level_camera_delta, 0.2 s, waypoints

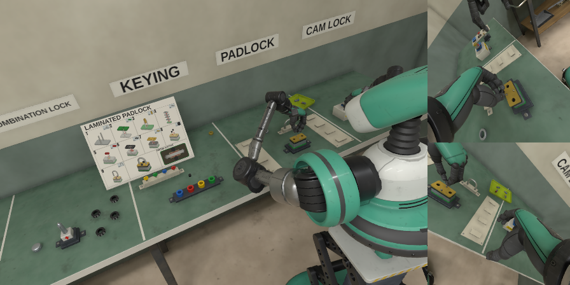R 517 680 955, 1 100 0, -40 0 92, 82, tips 15 -2 124, 24 95 125, 7 95 125, -10 40 66, -22 39 59. L 277 745 967, 1 100 1, -91 1 -41, 1, tips 15 -39 124, 24 -58 126, 6 -53 125, -10 -43 56, -22 -42 51. Camera 1701, -8 62 78, 99 13 0

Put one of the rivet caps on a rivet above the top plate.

R500500500500500500501t500500500i500500500m500500500r500500500l501501499 L498508500501500496499t501492497i498507498m500502499r500501500l501501501
